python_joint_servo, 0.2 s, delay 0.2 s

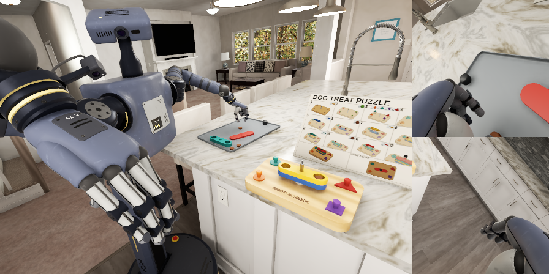R joints 45 124 -30 123 112 -58 15, 365 -439 1233, 0 0 -100, 100 0 0, 96, tips 15 -12 123, 21 106 124, 4 106 125, -13 107 122, -28 104 102. L joints 74 120 -98 115 65 -34 38, 311 601 984, 1 0 -100, -89 -46 0, 17, tips 15 -24 124, 15 -69 126, 6 -43 74, -10 -41 66, -22 -39 59. Torso joints 760. Base. Camera 540 -584 1409, -35 85 -40, 94 34 -9
right.servo_j([0.791, 2.166, -0.516, 2.140, 1.956, -1.009, 0.255])
right.gripper.move(0.096)
right.move_thumb(0.015, -0.012, 0.123)
right.move_index(0.021, 0.106, 0.124)
right.move_middle(0.004, 0.106, 0.125)
right.move_ring(-0.013, 0.107, 0.122)
right.move_little(-0.028, 0.104, 0.102)
left.servo_j([1.293, 2.092, -1.702, 2.004, 1.133, -0.600, 0.658])
left.gripper.move(0.017)
left.move_thumb(0.015, -0.024, 0.124)
left.move_index(0.015, -0.069, 0.126)
left.move_middle(0.006, -0.043, 0.074)
left.move_ring(-0.010, -0.041, 0.066)
left.move_little(-0.022, -0.039, 0.059)
torso.move(0.760)
base.move(0.000, 0.000, 0.000)

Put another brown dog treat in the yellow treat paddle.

right.servo_j([0.791, 2.165, -0.515, 2.140, 1.956, -1.009, 0.255])
left.servo_j([1.288, 2.109, -1.721, 1.994, 1.110, -0.595, 0.689])
left.move_index(0.015, -0.069, 0.125)
left.move_middle(0.006, -0.044, 0.074)
left.move_ring(-0.010, -0.041, 0.065)
left.move_little(-0.022, -0.040, 0.059)
